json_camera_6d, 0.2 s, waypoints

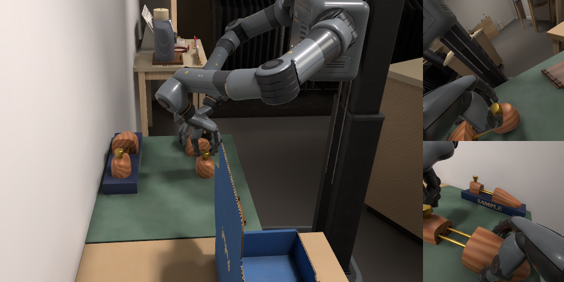R -51 4 1459, 6 100 5, -99 6 -16, 76, tips 17 1 124, 28 93 125, 6 94 125, -17 93 121. L -19 33 1285, -2 89 46, -95 12 -28, 27, tips 17 -25 123, 25 -68 125, 6 -69 124, -14 -42 57. Base. Camera 703, 2 -89 -46
{"right": {"position": [-0.051, 0.004, 1.459], "rotation": [0.162, 0.036, -0.986, -0.985, 0.063, -0.159], "gripper": 0.076, "thumb": [0.017, 0.001, 0.124], "index": [0.028, 0.093, 0.125], "middle": [0.006, 0.094, 0.125], "ring": [-0.017, 0.093, 0.121]}, "left": {"position": [-0.019, 0.033, 1.285], "rotation": [0.307, 0.439, -0.844, -0.951, 0.122, -0.283], "gripper": 0.027, "thumb": [0.017, -0.025, 0.123], "index": [0.025, -0.068, 0.125], "middle": [0.006, -0.069, 0.124], "ring": [-0.014, -0.042, 0.057]}, "base": [0.000, 0.000, 0.000]}

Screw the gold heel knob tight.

{"right": {"position": [-0.050, 0.005, 1.459], "rotation": [0.163, 0.035, -0.986, -0.985, 0.065, -0.160], "gripper": 0.062, "thumb": [0.020, 0.036, 0.121], "index": [0.031, 0.074, 0.125], "middle": [0.006, 0.083, 0.124], "ring": [-0.022, 0.088, 0.121]}, "left": {"position": [-0.020, 0.033, 1.285], "rotation": [0.680, 0.346, -0.646, -0.733, 0.297, -0.612], "gripper": 0.030, "thumb": [0.017, -0.024, 0.123], "index": [0.025, -0.070, 0.125], "middle": [0.006, -0.070, 0.125], "ring": [-0.014, -0.040, 0.064]}, "base": [0.001, 0.000, 0.000]}
